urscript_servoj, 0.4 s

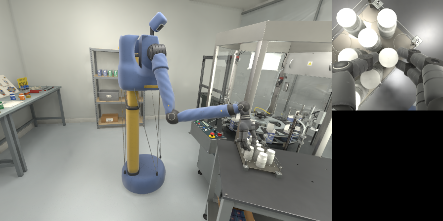R joints 7 30 27 91 40 -96 100, 582 -899 107, 8 -41 -91, -98 -19 0, 35, tips 0 -29 177, 15 29 178, -15 28 179. Torso joints 927. Base. Camera -188 -1588 614, 25 91 -32, 97 -24 6
servoj([0.1160, 0.5162, 0.4742, 1.5915, 0.6945, -1.6715, 1.7530])
rq_move(196)
set_thumb([0.000, -0.029, 0.177])
set_index([0.015, 0.029, 0.178])
set_middle([-0.015, 0.028, 0.179])
set_torso([0.927])
set_base([0.000, 0.000, 0.0000])

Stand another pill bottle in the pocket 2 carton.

servoj([0.1139, 0.5271, 0.4701, 1.6007, 0.6964, -1.6887, 1.7565])
rq_move(224)
set_thumb([0.000, -0.019, 0.173])
set_index([0.015, 0.021, 0.176])
set_middle([-0.015, 0.020, 0.176])
set_base([0.000, 0.000, 0.0002])
